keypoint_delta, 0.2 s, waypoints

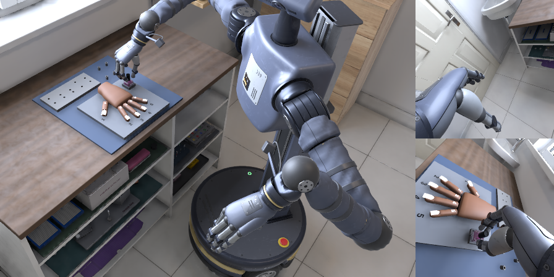R -218 964 1212, 0 100 0, -80 0 -59, 18, tips 15 30 125, 24 63 125, 7 64 126, -10 40 66, -21 39 59. L 131 800 472, 0 100 0, 95 0 31, 96, tips 15 12 123, 21 -106 124, 4 -106 125, -13 -107 122, -28 -104 102. Base. Camera 1032, 6 73 69, 100 -8 0

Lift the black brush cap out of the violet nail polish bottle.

R499500499501499488499499512t500500500i500500500m500500500r500500499l500500500 L500500500 B500500500
